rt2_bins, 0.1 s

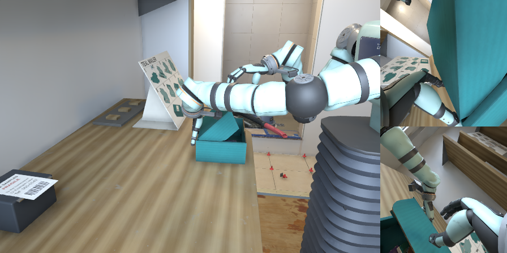R 470 -11 201, 46 15 -88, 83 27 48, 44, tips 13 11 104, 18 68 105, 4 68 105. L 604 35 61, 11 -9 -99, 2 100 -9, 79, tips 13 9 104, 17 -78 107, 4 -88 105. Base. Camera 525 897 416, 10 -93 -35, -99 -11 0

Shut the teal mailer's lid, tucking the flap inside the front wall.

0 126 128 120 127 130 129 114 128 128 128 128 128 128 128 128 128 128 128 128 128 128 128 0 128 128 128 129 126 128 128 128 128 128 128 128
